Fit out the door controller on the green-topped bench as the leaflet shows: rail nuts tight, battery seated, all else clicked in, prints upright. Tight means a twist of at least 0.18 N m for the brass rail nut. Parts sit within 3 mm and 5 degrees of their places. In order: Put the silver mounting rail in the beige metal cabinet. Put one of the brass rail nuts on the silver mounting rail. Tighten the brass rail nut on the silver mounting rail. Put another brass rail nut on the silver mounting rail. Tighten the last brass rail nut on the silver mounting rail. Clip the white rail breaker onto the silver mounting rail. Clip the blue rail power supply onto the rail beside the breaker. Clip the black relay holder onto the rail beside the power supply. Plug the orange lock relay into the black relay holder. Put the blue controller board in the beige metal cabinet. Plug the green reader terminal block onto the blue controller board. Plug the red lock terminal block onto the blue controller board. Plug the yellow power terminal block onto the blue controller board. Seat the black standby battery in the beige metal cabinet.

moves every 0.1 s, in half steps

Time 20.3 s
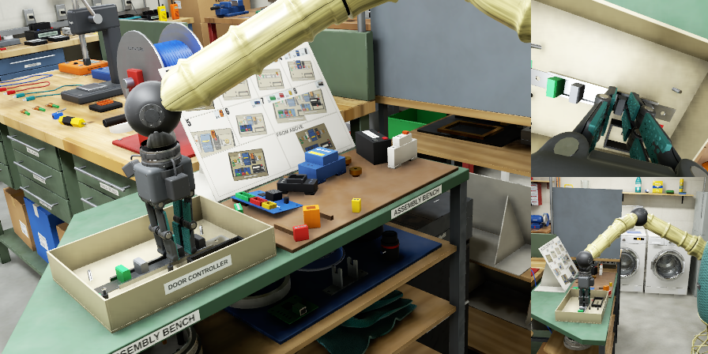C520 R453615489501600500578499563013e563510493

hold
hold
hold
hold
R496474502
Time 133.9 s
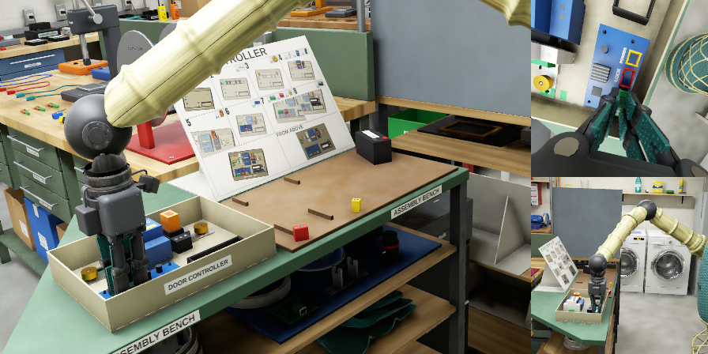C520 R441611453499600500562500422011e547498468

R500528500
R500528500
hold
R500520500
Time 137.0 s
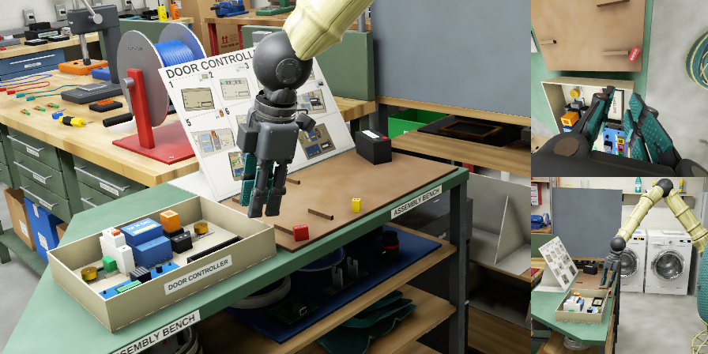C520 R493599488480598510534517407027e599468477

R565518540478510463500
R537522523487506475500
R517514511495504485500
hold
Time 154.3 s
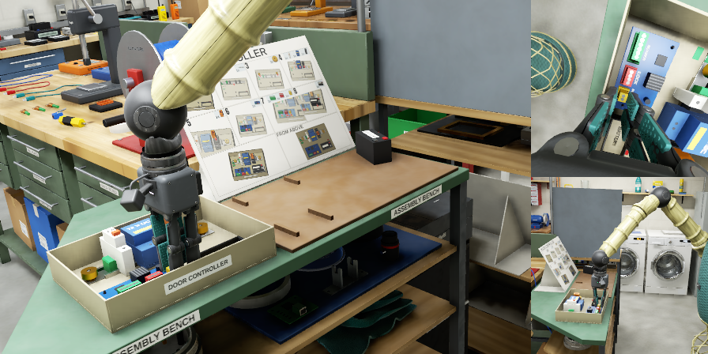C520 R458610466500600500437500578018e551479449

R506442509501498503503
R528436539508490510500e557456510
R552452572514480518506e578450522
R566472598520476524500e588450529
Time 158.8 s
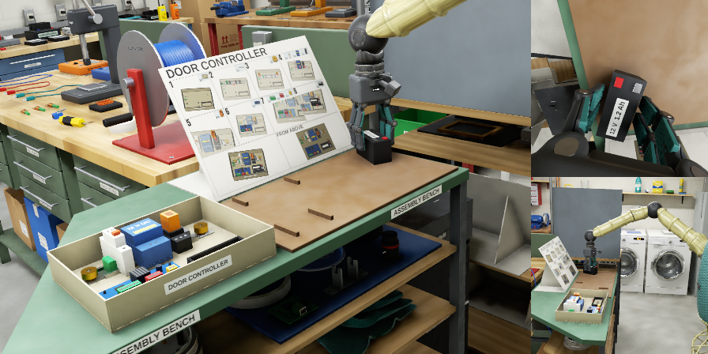C520 R553611590500600500404500474059e633505515

R498498499
R498498499500500500460
R498500499500500500460
R500500500500500500460
R498500499500500500460
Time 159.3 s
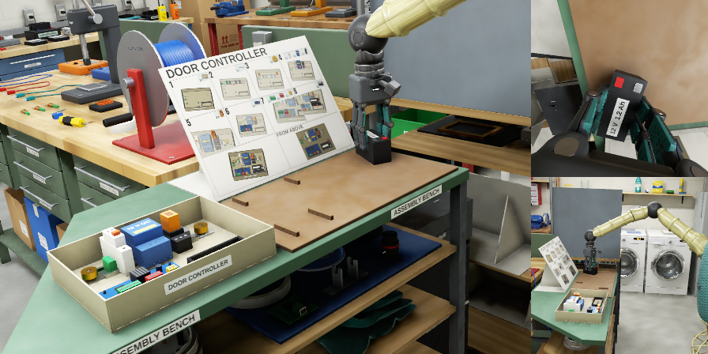C520 R552611590500600500404500474043e633505515

R498498499500500500490
R498498499500500500490
R498498499500500500490
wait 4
R499470497e509494496
R496440495502498501500e516480489
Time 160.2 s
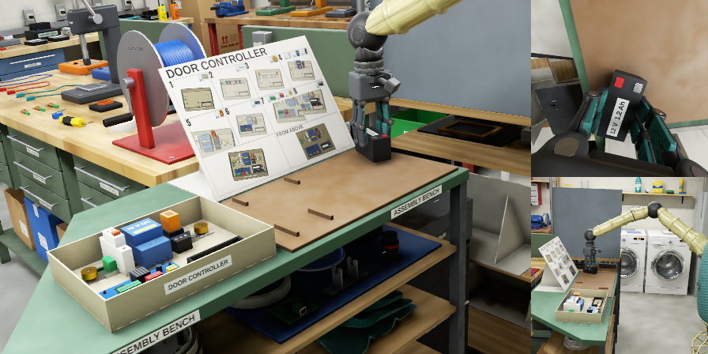C520 R552609590500600500404500474043e633505514

R483416475508486505500
R461408450518474509500
R440428423529460513500e535436458
R426458407535452515500e531442458
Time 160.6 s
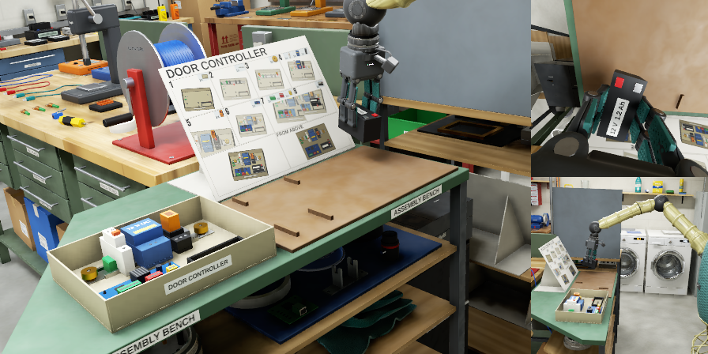C520 R543592578491598516412499452043e639493507

R423480400536448511500e511446460
R420484398534446507500e491448461
R420484394528446504500e477454465
R423486393523448498500e466462467
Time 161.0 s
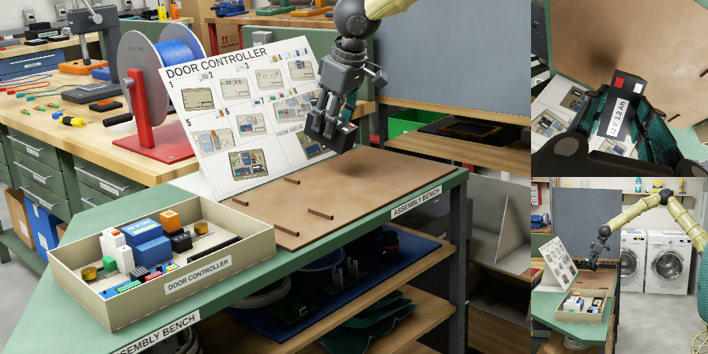C520 R526590557477592532437511423043e638481499

R422490395519450493500e459472475
R421496397515450491500e454482483
R421498397511448490500e452490489
R423500396506448487500e449498494
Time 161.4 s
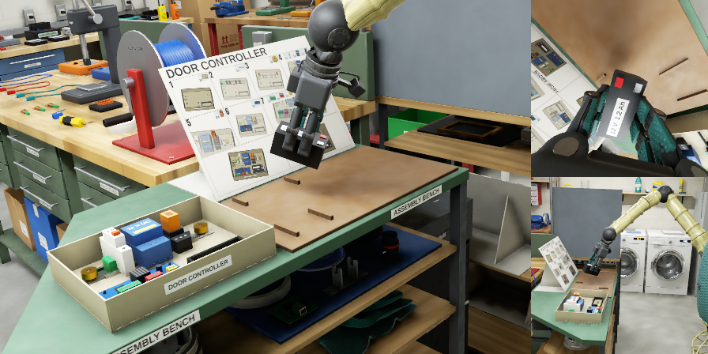C520 R509589534471590532472524407043e628477494

R423502396503448483500e443508500
R422502395503448480500e437514503
R423506396499448476500e429524508
R423506396495448474500e420532511
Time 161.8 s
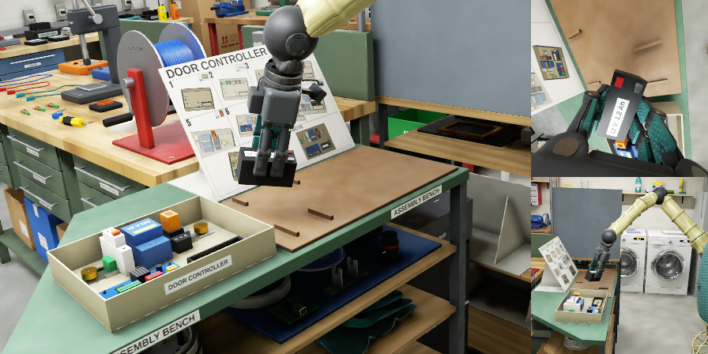C520 R492591512477595521514525404043e614479494

R423510396490448470500e410542512
R424512399485448467500e399550510
R426520400481448470500e393560509
R433526407479452473500e398562505
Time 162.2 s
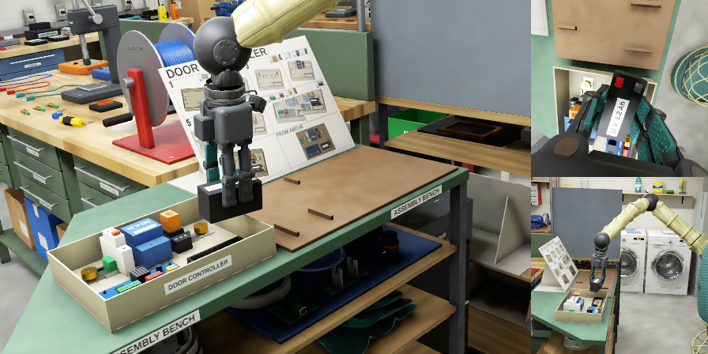C520 R478594493492599507550510414043e593489496

R457540440487468483500e427552504
R483548475494486494500
R499540494
R502524501
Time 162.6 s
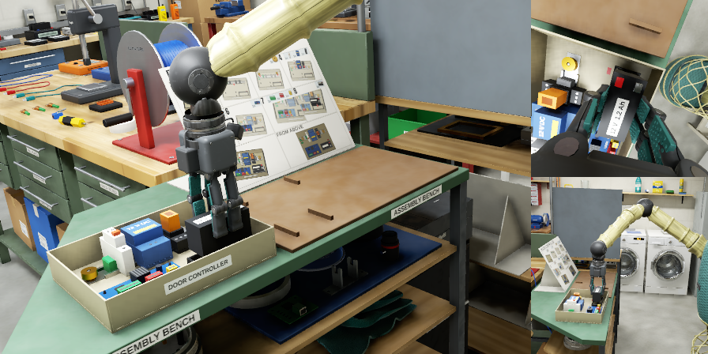C520 R472604485500600500562500422043e582498497

R500508500
hold
hold
hold
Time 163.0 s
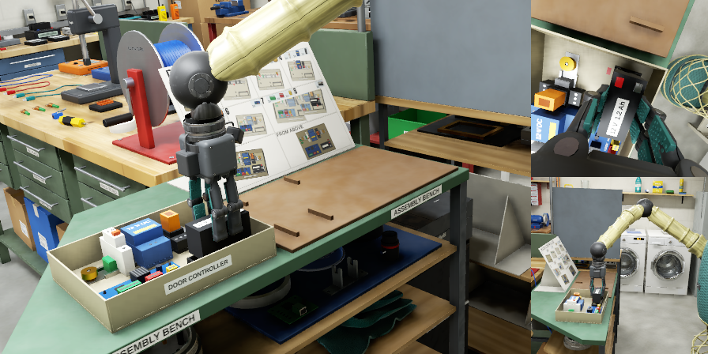C520 R472605485500600500562500422043e581498497

hold
R501498498
R503498499
hold
hold
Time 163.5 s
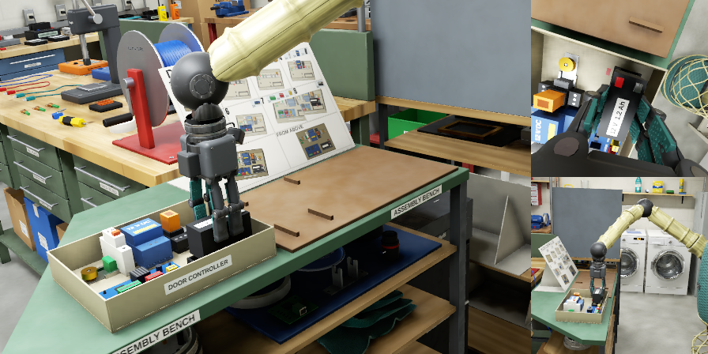C520 R472605485500600500562500422043e581498497

hold
R499498497
R499500497
R499506497
R499510497
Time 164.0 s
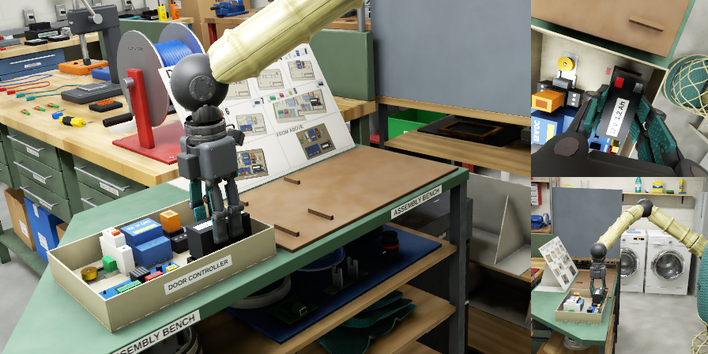C520 R472606484500600500562500422043e581499497

R501514498
R501514498
R501514498
R500512500
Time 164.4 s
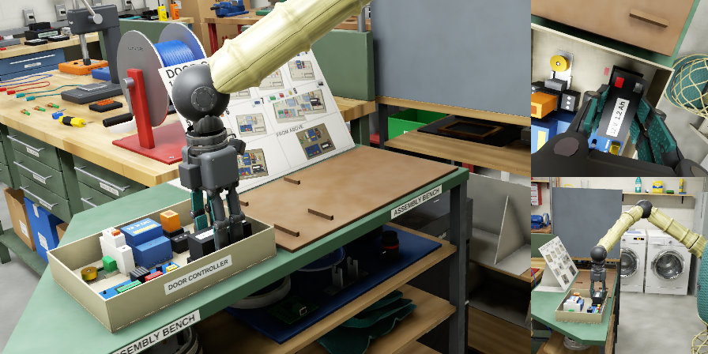C520 R472610484500600500562500422043e580500498

hold
hold
R500504500500500500511
hold
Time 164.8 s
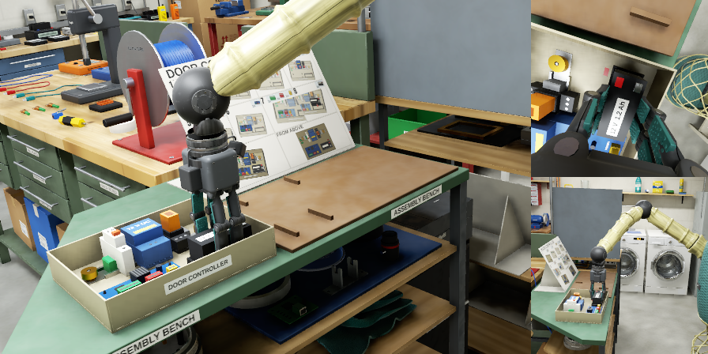C520 R472611484500600500562500422044e579500498

hold
hold
hold
hold
R500468500e512490500
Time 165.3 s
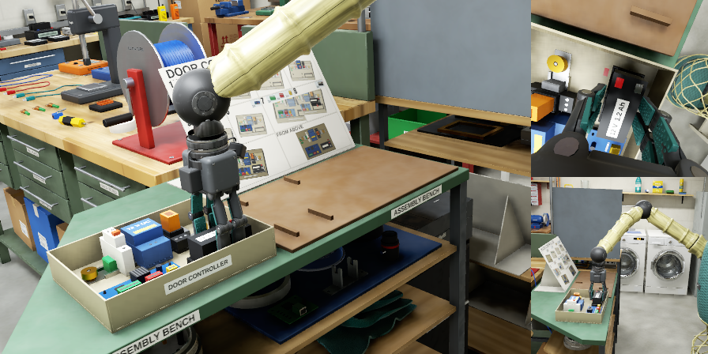C520 R472612484500600500562500422054e579501498

R501434498502500501512e524474496
R511404493505500510500e548448487
R525390487511500521538e575426481
R541390479518500535500e608408473
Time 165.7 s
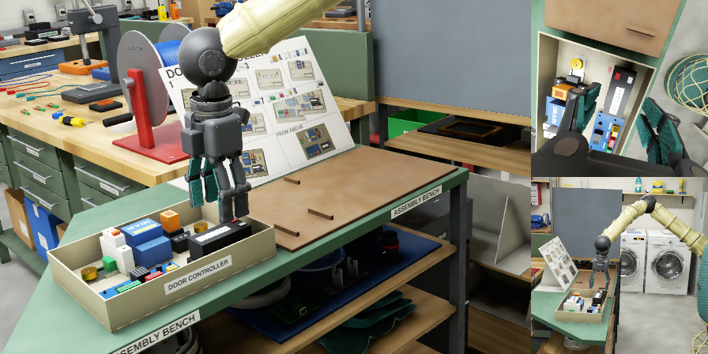C520 R474593483492600504562508422077e590490495

R556406471524500545535e626412475
R553428472521500541500e614434476
R537450478514500530500e579454476
R516476489509500515500e540474485
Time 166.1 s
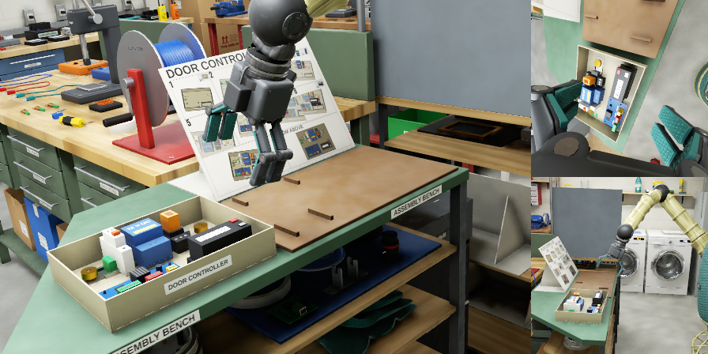C520 R484578478466592518556535425112e613475489

Re512492496
hold
R500502500498500499500
hold
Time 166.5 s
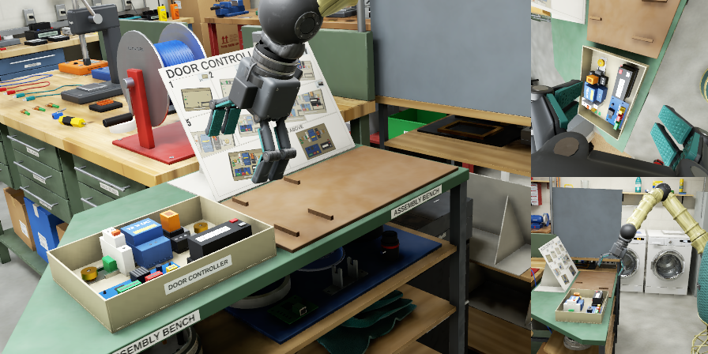C520 R485576477462590520554540426112e614474489

hold
hold
hold
hold
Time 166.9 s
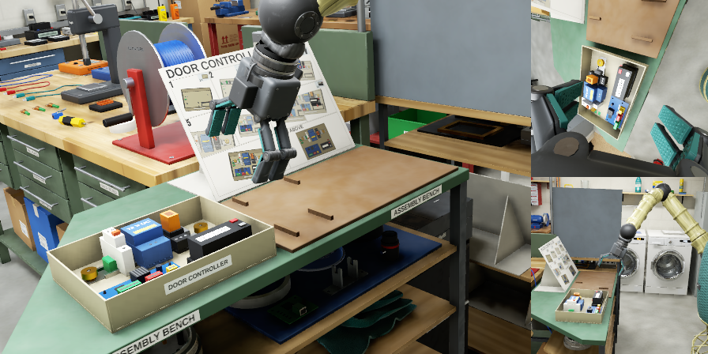C520 R486576477462590520554539426112e614474489

hold
hold
hold
hold
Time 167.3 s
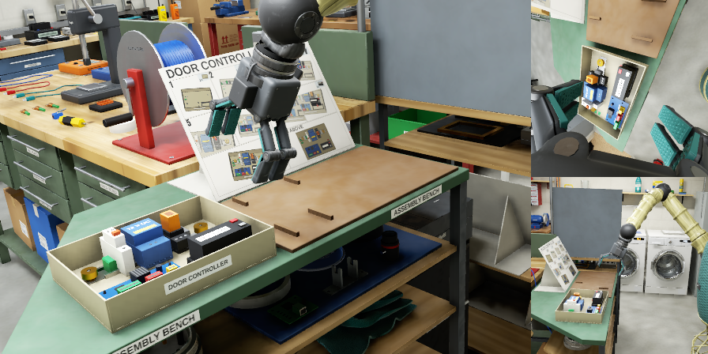C520 R486576477462590520554539426112e614474489

done
